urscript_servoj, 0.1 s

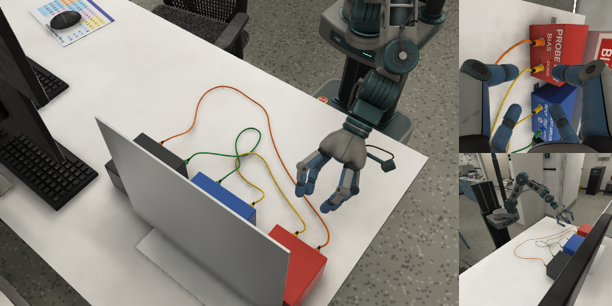R joints -30 -7 27 105 24 3 67, 724 301 110, 75 5 -66, 51 -68 53, 69, tips 0 -44 158, 44 0 158, 0 44 158, -44 0 157. Torso joints 539. Camera 1213 536 994, -41 -42 -81, -68 73 -4
servoj([-0.5270, -0.1146, 0.4785, 1.8411, 0.4227, 0.0538, 1.1735])
rq_move(145)
set_thumb([0.000, -0.044, 0.158])
set_index([0.044, 0.000, 0.158])
set_middle([0.000, 0.044, 0.158])
set_ring([-0.044, 0.000, 0.157])
set_torso([0.539])

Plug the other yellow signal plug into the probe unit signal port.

servoj([-0.5279, -0.1118, 0.3385, 1.7851, 0.3871, 0.3736, 1.1035])
rq_move(144)
set_thumb([0.000, -0.045, 0.158])
set_ring([-0.045, 0.000, 0.157])
